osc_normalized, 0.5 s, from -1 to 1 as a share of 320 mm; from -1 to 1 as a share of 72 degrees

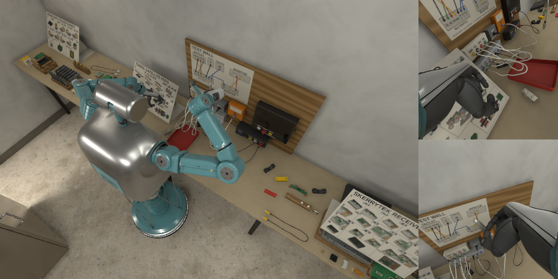R 393 -242 593, 47 61 -64, 78 -63 -3, 0, tips 18 37 106, 19 53 108, 6 46 62. L 413 203 184, -14 -23 -96, -84 54 0, 10, tips 17 -29 106, 18 -65 108, 6 -43 74. Base. Camera -274 -668 1418, 45 29 -84, 55 -83 1

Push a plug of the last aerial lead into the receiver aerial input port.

[0.000, 0.000, 0.000, 0.000, 0.000, 0.000, 1.00, 0.000, 0.000, 0.000, 0.000, 0.000, 0.000, 0.000, 0.000, 0.000, 0.000, 0.000, 0.000, 0.000, 0.000, 0.000, 0.78, 0.000, 0.000, 0.000, 0.000, 0.000, 0.000, 0.000, 0.000, 0.000, 0.000, 0.101, 0.000]
